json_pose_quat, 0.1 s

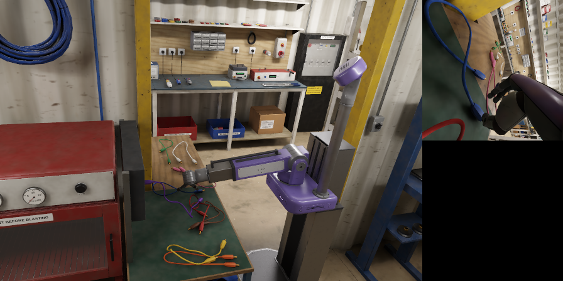R 548 -200 55, -51 -16 -84, 10 -99 13, 32, tips 15 24 122, 24 71 123, 6 70 122, -9 32 78, -18 32 70. Base. Camera 973 1306 1157, -28 -85 -45, -96 28 8
{"arm": {"position": [0.548, -0.200, 0.055], "rotation": [0.077, 0.959, 0.028, -0.270], "gripper": 0.032, "thumb": [0.015, 0.024, 0.122], "index": [0.024, 0.071, 0.123], "middle": [0.006, 0.070, 0.122], "ring": [-0.009, 0.032, 0.078], "little": [-0.018, 0.032, 0.070]}, "base": [0.000, 0.000, 0.000]}

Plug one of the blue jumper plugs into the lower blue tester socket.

{"arm": {"position": [0.544, -0.200, 0.049], "rotation": [0.076, 0.959, 0.029, -0.270], "index": [0.024, 0.072, 0.123], "little": [-0.017, 0.032, 0.071]}}
